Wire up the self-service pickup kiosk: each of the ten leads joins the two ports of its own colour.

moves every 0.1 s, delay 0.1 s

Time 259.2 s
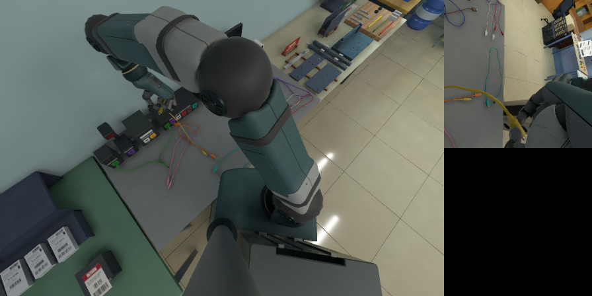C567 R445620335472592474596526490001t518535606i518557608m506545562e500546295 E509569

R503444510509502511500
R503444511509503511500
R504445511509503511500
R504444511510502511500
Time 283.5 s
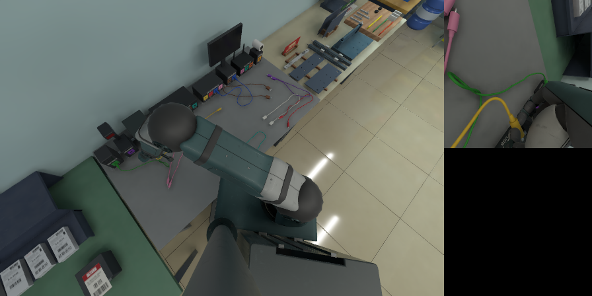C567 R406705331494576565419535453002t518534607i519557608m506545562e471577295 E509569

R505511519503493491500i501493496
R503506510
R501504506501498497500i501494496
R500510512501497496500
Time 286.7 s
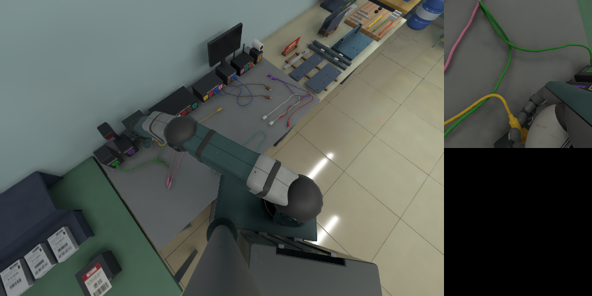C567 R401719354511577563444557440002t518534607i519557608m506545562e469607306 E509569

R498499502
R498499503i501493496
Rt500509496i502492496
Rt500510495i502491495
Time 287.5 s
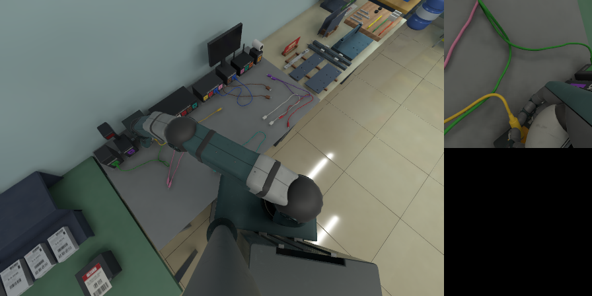C567 R400719355511577563444557440001t518535607i518557608m506545562e469608306 E509569

R498499502i504483489
R497499502t501519489
R497499503
R497499504
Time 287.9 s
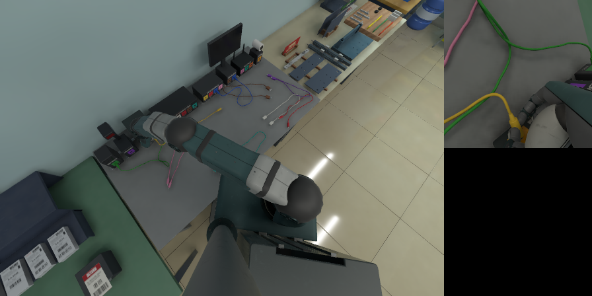C567 R400719355511577563444557440001t519535607i519557608m506545562e469609306 E509569

R496499504500501500500
R495499504
R495499505
R494499506
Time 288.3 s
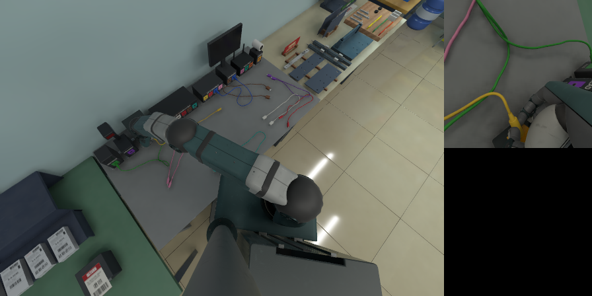C567 R399719356512577563444557440000t520535607i519557608m506545562e468611306 E509569

R493499506
hold
R494499506
hold
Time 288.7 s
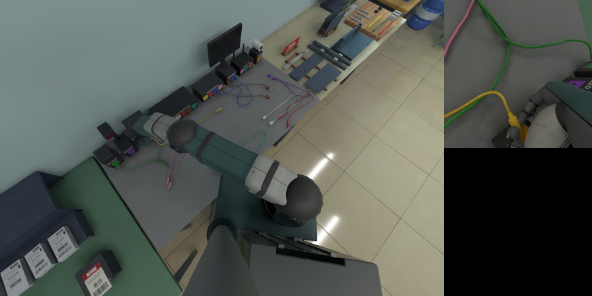C567 R399720357512577563444558440000t521535606i519556608m506545562e468612307 E509569

hold
R498499501
R502499497t500514492i503487492
R502499497500500500500t500505498i501495498
R501499498t500499500i500501500
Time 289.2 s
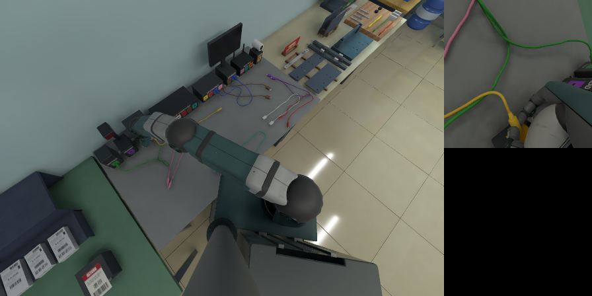C567 R400719356511577563444557440000t520535607i518556608m506545562e469610306 E509569

Rt501497500i500503499
Rt501495500i500505499
R500498498t499493501i499507499m500499505
R499494496t497495501i499505500m500498507
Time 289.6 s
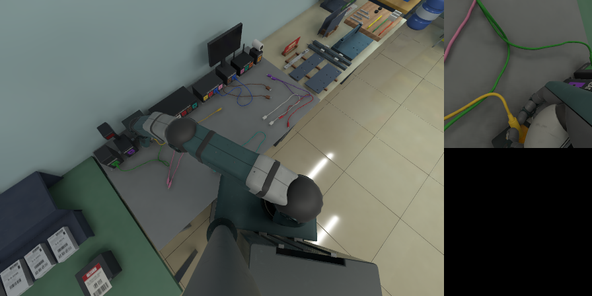C567 R400719356511577563444557440004t521533607i518559608m506545562e469609306 E509569

R499491494500499500500t497500499m500499508
R500490492m500500506
R500488490500499500500m500500505
R501485487500498500500m500500502
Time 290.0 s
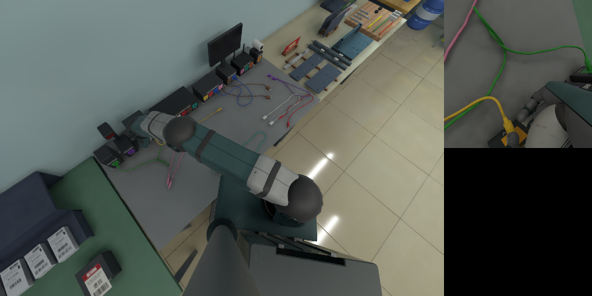C567 R399717354511577563445557440010t518529607i518564607m506543570e468605305 E509569

R502484487500498500500m500500502
R502485488500498500500
R502487489
R502489491500499500500
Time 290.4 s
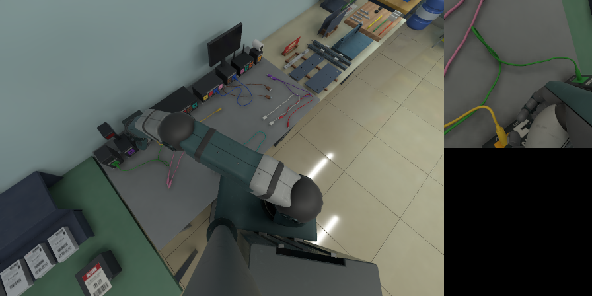C567 R400710348509577564446557438009t518530606i518565608m506543574e468597302 E509569

R502494495
R501498498
hold
hold
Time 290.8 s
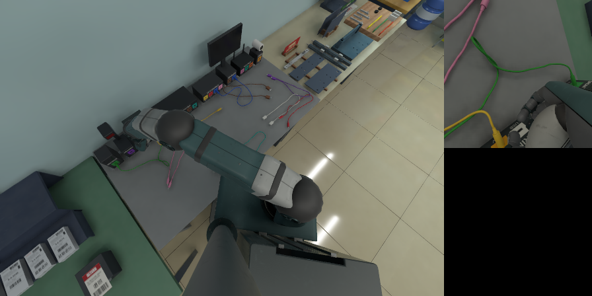C567 R400707346508577564447557438009t518530606i518565608m506543574e469593301 E509569

R509495505500504501500t500497500i500502500
R519490510499508502500
R526487514499512503500
R529487515499513504500
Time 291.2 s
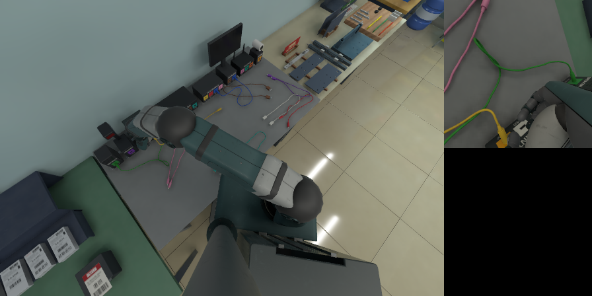C567 R404706348510577563443556440012t518528606i518566608m506543574e470589302 E509569

R534488517499515505500
R538490520499517505500
R538493520499517505500
R532496517499515504500
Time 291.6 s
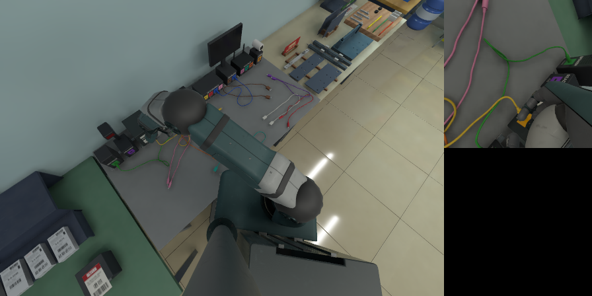C567 R417701354518579559428551453013t518527606i518567608m506543574e477579306 E509569

R519499510499509502500
R510500506499504501500
R515500508500507502500
R527499514499513504500
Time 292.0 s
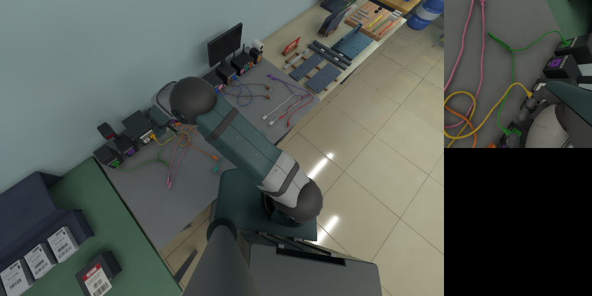C567 R426700359523580555420548464013t518527606i518567608m506543574e481575309 E509569

R537499519499517505500
R539500520499518506500
R536500518500516505500
R531499517500514505500
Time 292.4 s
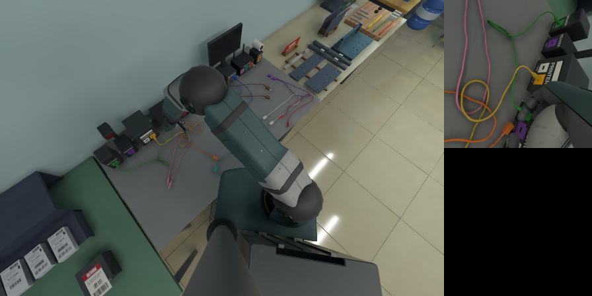C567 R440700365529583548411542482013t518527606i518567608m506543574e487572313 E509569

R527500515499513504500
R523500512499511503500
R515500508500507502500
hold
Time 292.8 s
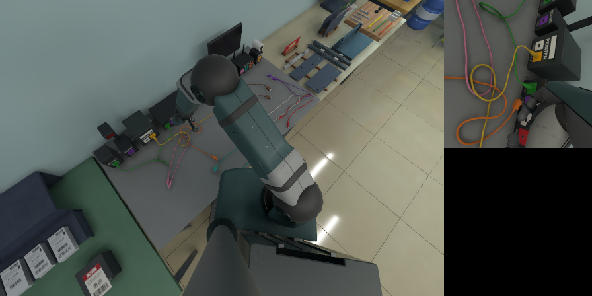C567 R451700370532585542407536499013t518527606i518567608m506543574e492569317 E509569

hold
hold
B502500505
B508500520
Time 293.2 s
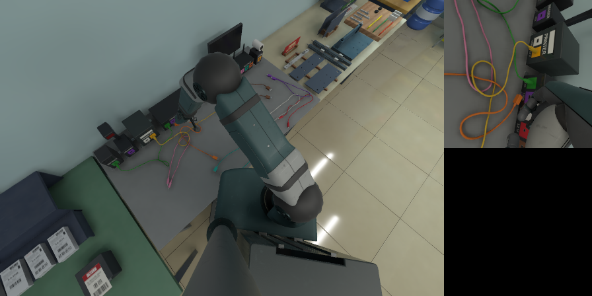C567 R452700371533585542406535501013t518527606i518567608m506543574e493569318 E509569

R499500500 B515501539
R499500500 B520501552
R499500500 B520501552
B517501542
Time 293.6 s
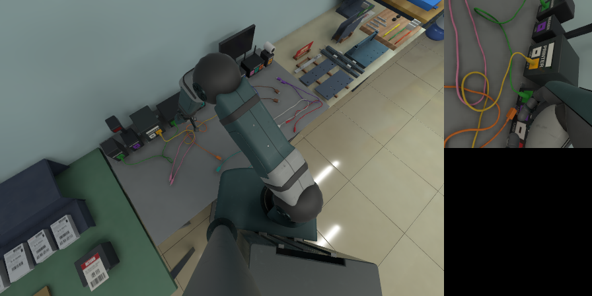C567 R452700371532585542406535501013t518527606i518567608m506543574e493569318 E509569

B510500524
R501500500
hold
hold
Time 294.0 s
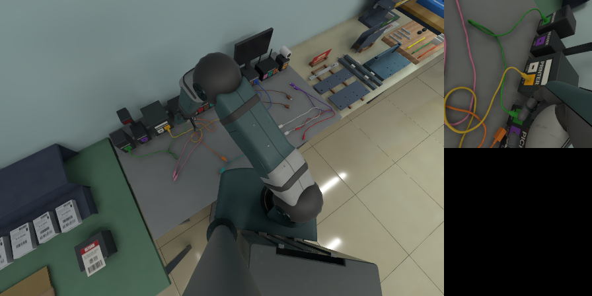C567 R452700371533585541406535501013t518527606i518567608m506543574e493569317 E509569

hold
hold
R511501506500505502500
R523502511500511504500
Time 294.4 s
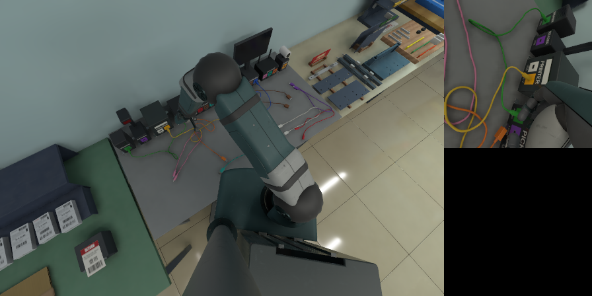C567 R452700371533585542406535501013t518527606i518567608m506543574e493569318 E509569

R531504515499515505500
R533504517499516505500
R538504519499518506500
R543503522500520507500
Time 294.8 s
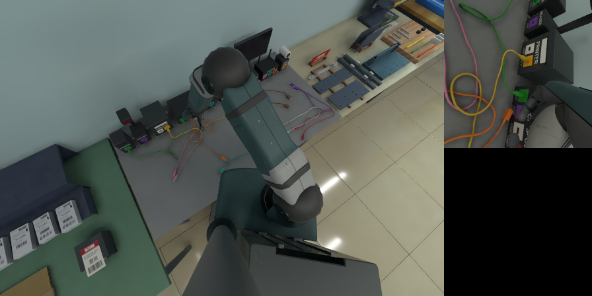C567 R463702376534587535406530518013t518527606i518567608m506543574e498569322 E509569

R546502524500522508500
R545502523500521507500
R535501517500516506500
R525501511500511504500
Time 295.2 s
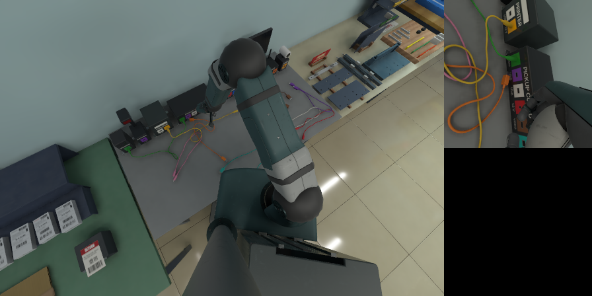C567 R480703385534591524413520545013t518527606i518567608m506543574e507569328 E509569

R516500508500507502500
R515500508500507502500
R526501513501512504500
R539504519501518507500
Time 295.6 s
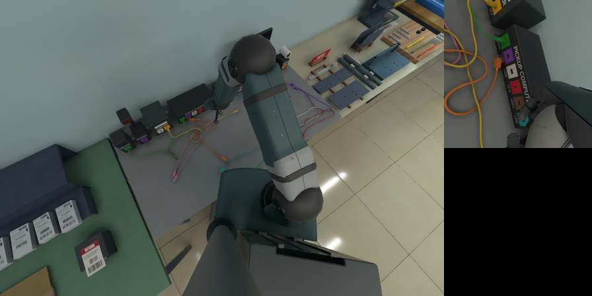C567 R488703388533592519419517557013t518527606i518567608m506543574e512569330 E509569

R546507523502521508500
R545509523502520508500
R535509516501516506500
R523507511501510504500
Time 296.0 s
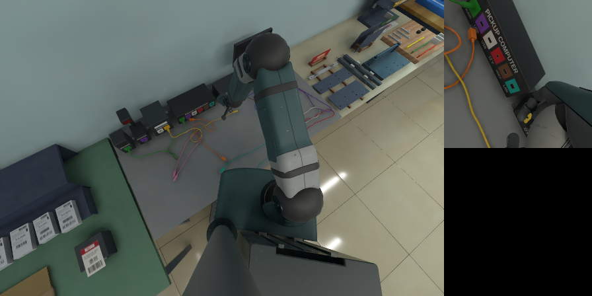C567 R504706396527595513436508577013t518527606i518567608m506543574e521572335 E509569

R515505507501506502500
R513505506501505502500
R520510510501509503500
R527516513501512505500
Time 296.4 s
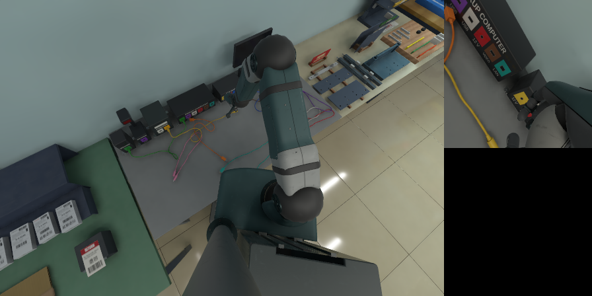C567 R512709400524596511445504584013t518527606i518567608m506543574e525575338 E509569

R524519511501510504500
R514517506501506502500
R506514502501502501500
R502511500
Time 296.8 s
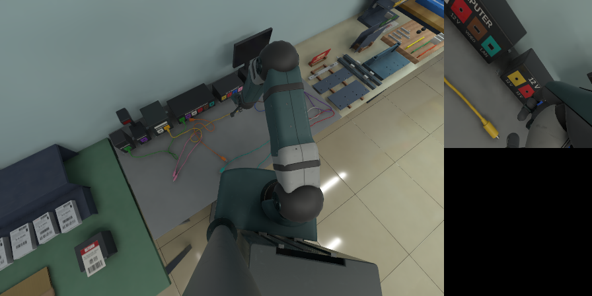C567 R519715403521597509456501590013t518527606i518567608m506543574e530582341 E509569

R501506501
hold
R500500500
hold
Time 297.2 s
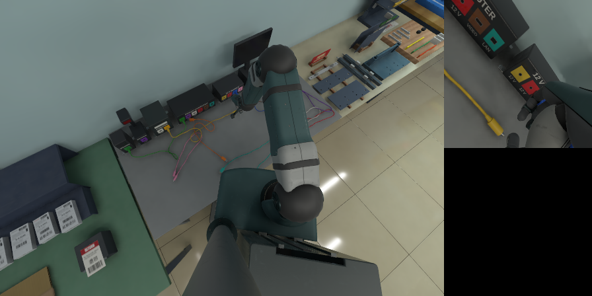C567 R520719404520597510457500590013t518527606i518567608m506543574e530584343 E509569

hold
R498502499
R496505498500499500500
R494507497
R493508497500499500500
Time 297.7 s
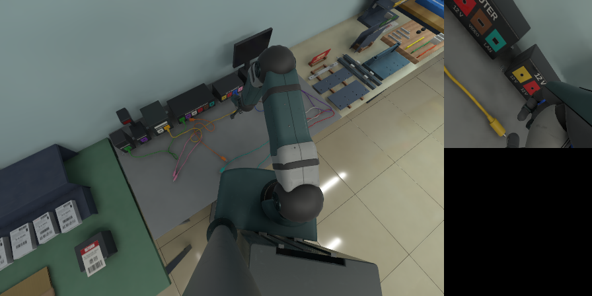C567 R520719404520597510457500590013t518527606i518567608m506543574e530585343 E509569

R494511497500499500500
R495512497500499500500
R496512498
R498510499
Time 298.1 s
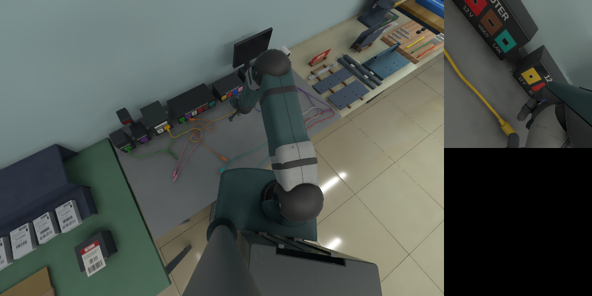C567 R517724402520597510455500589013t518527606i518567608m506543574e528588344 E509569

R499509500
R500508500
hold
hold
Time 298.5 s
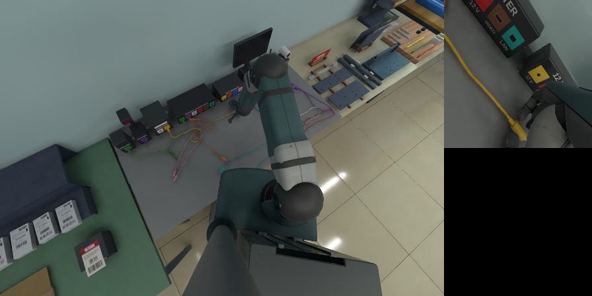C567 R517728402520598510455500589013t518527606i518567607m506543574e528592345 E509569

Rt500505500i500496501
hold
Ri500496500
Rt500502500i501495500
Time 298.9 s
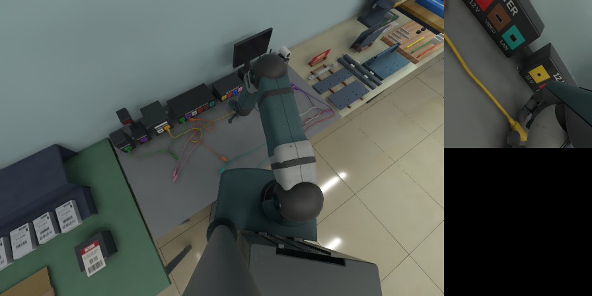C567 R517728402520598510455500589007t518531606i518563608m506543574e528592345 E509569

hold
Rt500502500i501496500
Rt500502500i500496500
Rt500503500i500496500
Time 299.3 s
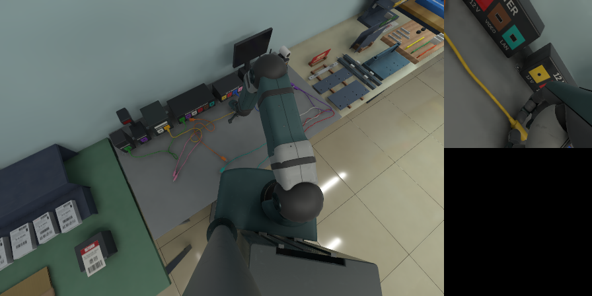C567 R517728402520598510455500589003t518533606i519559607m506543574e528592345 E509569

Rt500500499i500499500
Rt501504498i501497498m500500498
Rt501507496i501493496m500500497
Rt501508496i501492496m500500497
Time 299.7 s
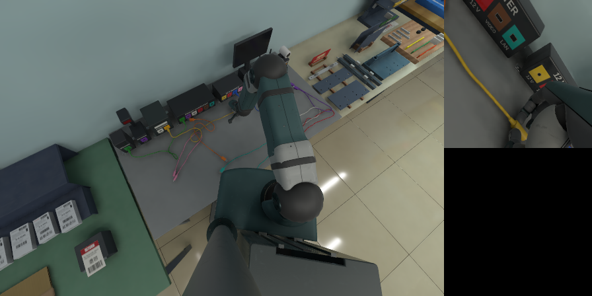C567 R517728402520598510455500589001t518534606i519557607m506544573e528592345 E509569

Rt501509496i502491496m500500497
Rt500505498i501494498m500500497
Ri501495498m500500497
Ri500494497m500500497
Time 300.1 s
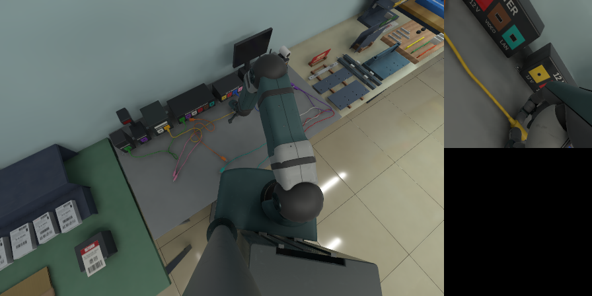C567 R517728402520598510455500589000t518535606i519557607m506544569e528592345 E509569

Rt500507497i501493496m500500497
R501500500t501509496i502491495m500500497
R501494500t501512494i502489493m500500497
R500488500t501510495i502490494
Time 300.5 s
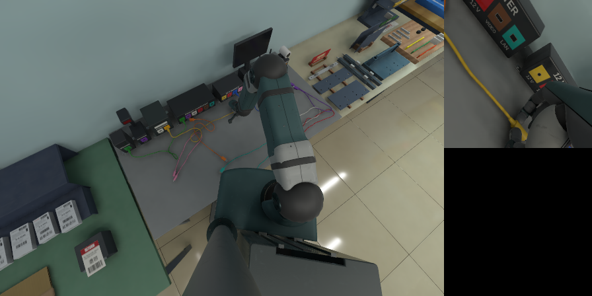C567 R517728402520598510455500589000t518535606i519557607m507544565e528592345 E509569

R499481501500498499500t500507497i501493496m500501498
R499477501499496497500t500505498i501494497
R497475503498491493500m500501499
R496477504496487490500
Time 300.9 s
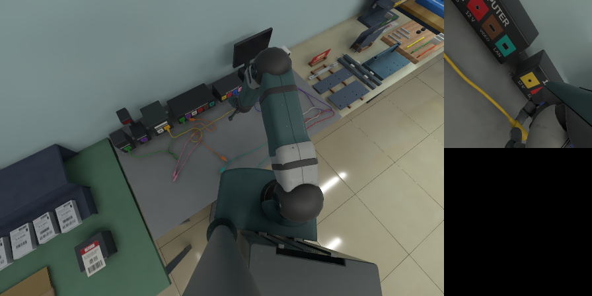C567 R516719403522597510452502588001t518535606i519557607m507545563e528586343 E509569

R496482504496486490500
R497488503497489492500
R498494501498493496500
R498496501499495497500
